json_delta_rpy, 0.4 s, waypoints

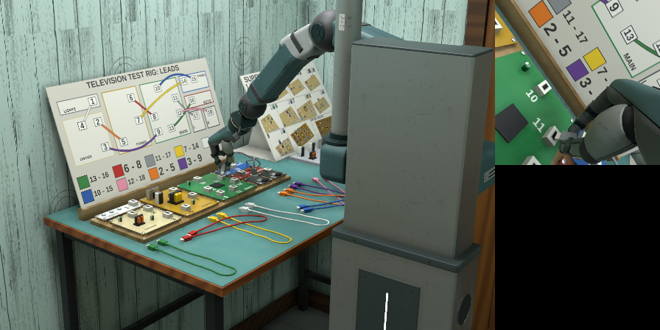R 192 717 62, 21 5 -98, -8 100 3, 2, tips 16 35 125, 16 59 126, 7 44 66. Base. Camera -1289 -545 698, 74 59 -31, 62 -78 0

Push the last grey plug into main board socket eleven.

{"arm": {"position": {"x": -0.5, "y": 1.3, "z": -4.8}, "rotation": {"roll": 0.1, "pitch": 0.1, "yaw": 0.0}, "grip": 0.00, "thumb": {"thumb_x": 0.9, "thumb_y": 9.6, "thumb_z": -2.8}, "index": {"index_x": 1.5, "index_y": -10.0, "index_z": -2.9}, "middle": {"middle_x": 0.0, "middle_y": 0.0, "middle_z": -0.5}}, "base": {"forward": 0.6, "left": 0.0, "turn_left": 0.0}}
